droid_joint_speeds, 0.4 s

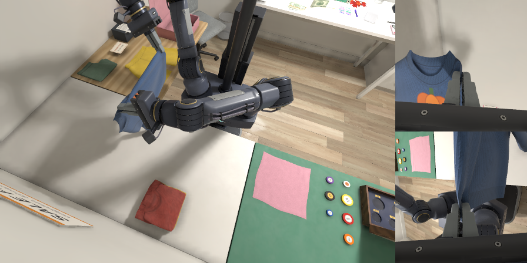R joints -12 -19 -10 86 12 106 -1, 263 -245 415, 10 57 -81, 13 -82 -56, 4. L joints -19 48 30 52 21 50 19, 547 -216 408, 9 -95 -31, -13 -32 94, 3. Torso joints 418. Base. Camera 770 96 864, -47 -14 -87, -39 92 6

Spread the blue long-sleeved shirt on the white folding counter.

[-0.03, -0.03, 0.35, 0.31, -0.06, -0.31, 0.32, 1.00, 0.23, -0.19, -0.02, 0.26, 0.01, 0.10, -0.07, 1.00, 0.000, 0.000, 0.000, 0.000]
